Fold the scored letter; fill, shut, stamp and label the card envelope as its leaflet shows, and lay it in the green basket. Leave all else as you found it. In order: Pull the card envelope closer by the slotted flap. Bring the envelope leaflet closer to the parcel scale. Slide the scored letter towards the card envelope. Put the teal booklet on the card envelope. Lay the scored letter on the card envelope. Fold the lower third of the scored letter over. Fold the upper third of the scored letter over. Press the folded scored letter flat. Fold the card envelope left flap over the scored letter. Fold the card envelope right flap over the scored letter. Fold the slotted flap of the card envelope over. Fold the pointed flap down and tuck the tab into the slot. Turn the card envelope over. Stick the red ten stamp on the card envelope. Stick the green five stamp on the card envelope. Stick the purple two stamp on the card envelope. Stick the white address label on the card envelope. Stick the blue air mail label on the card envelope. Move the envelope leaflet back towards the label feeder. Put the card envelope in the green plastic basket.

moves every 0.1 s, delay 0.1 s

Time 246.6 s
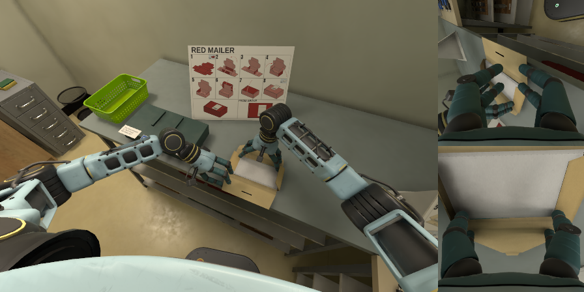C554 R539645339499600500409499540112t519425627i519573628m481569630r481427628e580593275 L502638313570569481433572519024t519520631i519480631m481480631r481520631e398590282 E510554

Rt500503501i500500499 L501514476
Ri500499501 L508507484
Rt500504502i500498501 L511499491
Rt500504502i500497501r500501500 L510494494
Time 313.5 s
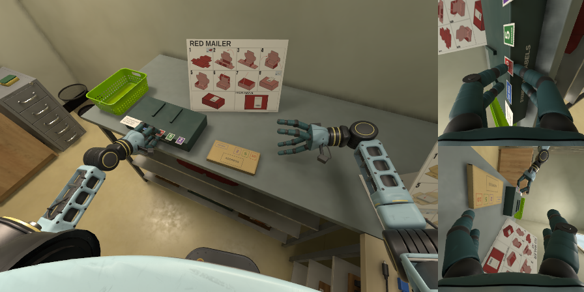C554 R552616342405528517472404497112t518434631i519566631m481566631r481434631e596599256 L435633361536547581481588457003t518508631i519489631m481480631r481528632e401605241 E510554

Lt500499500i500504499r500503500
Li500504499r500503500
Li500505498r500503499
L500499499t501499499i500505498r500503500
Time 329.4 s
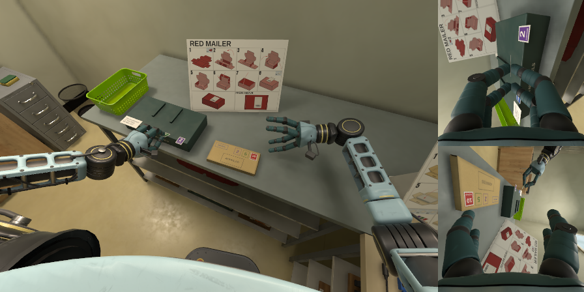C554 R544616345405528517472404497112t518434631i519566631m481566631r481434631e592600259 L443622351536547581481588457000t519505630i519493631m481495630r481506630e375553265 E510554

hold
hold
L520498497499499501500t500495498i500510496m500509496r500491496
R501500498 L539498496497499501500t500498500i500503499m500503499r500497499
L554497495495499502500t500501500i500499500m500499500r500501500e512559506
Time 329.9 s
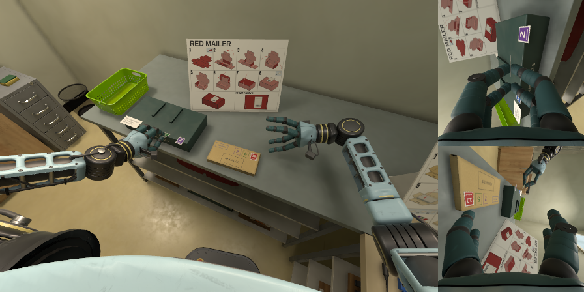C554 R544616345405528517472404497112t518434631i519566631m481566631r481434631e592600259 L447622351535548581481588456000t519505631i519493631m481494631r481506630e376559265 E510554

L558497494494499502500t500503500i500497500m500497500r500503500e521562513
L560497493493500503500t500505500i500495500m500495500r500505500
L560499493493500503500t500508500i500494500m500494500r500505500
L560500493494500503500t500505500i500496500m500495500r500505500
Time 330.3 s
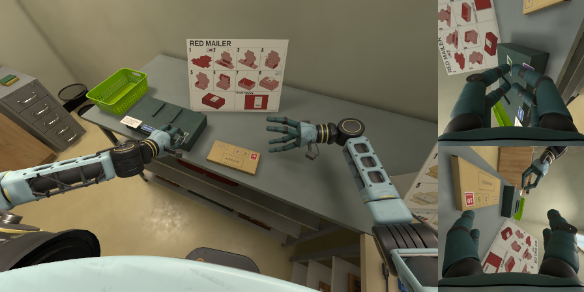C554 R544617344405528517471404497112t518434631i519566631m481566631r481434631e592600259 L466622349532554577480584450004t519510631i519489631m481491631r481510631e384581270 E510554

L559502494494499503500
L559504494494499502500m500498500
L558506494494499502500e556536525
L558507494494499502500e557529523
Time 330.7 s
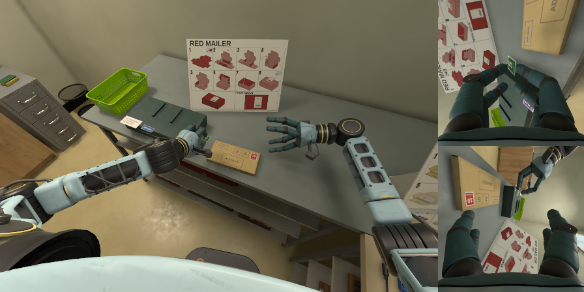C554 R544617344405528517471404497112t518434631i519566631m481566631r481434631e592600258 L487623347530561573478579443011t519514631i519486631m481486631r481514631e402597279 E510554

L557508494495499502500e558523521
L557509495495499502500
L556511494495499502500
L549517495495499502500
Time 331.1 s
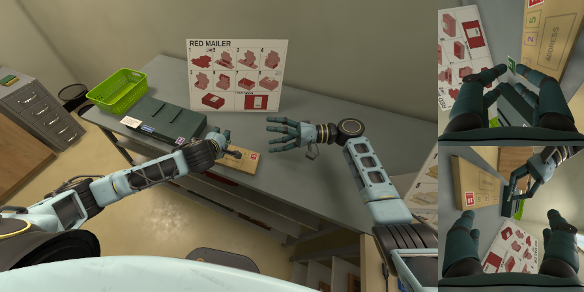C554 R544617344405528517472404497112t518434631i519566631m481566631r481434631e592600258 L507626346527567570476575438011t519514631i519486631m481486631r481514631e423605285 E510554

L540523495496500501500
L524520496497500501500
L510511498
hold
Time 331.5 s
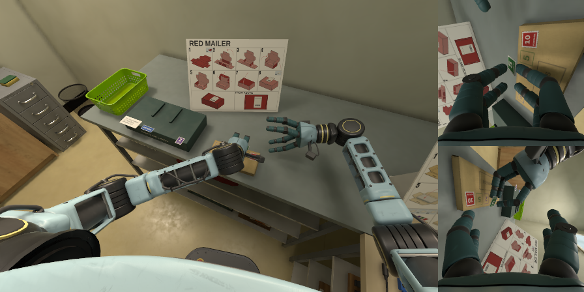C554 R544617344405527517472404497112t518434631i519566631m481566631r481434631e592600258 L519633344524570567475571434011t519514631i519486631m481486631r481514631e434607286 E510554

hold
R499499499
hold
hold
